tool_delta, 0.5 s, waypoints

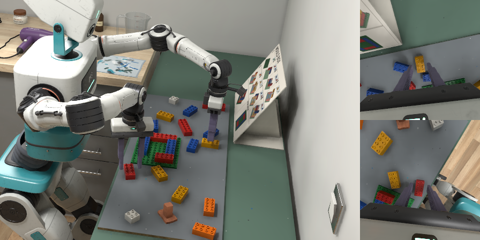R -77 964 1359, 0 100 1, -98 0 -21, 48. L 202 963 1587, 0 100 0, -17 0 -99, 48. Base. Camera 1024, 4 50 87, 100 -9 0

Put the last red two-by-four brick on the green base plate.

R501500534500501500495 L500500500 B500500500
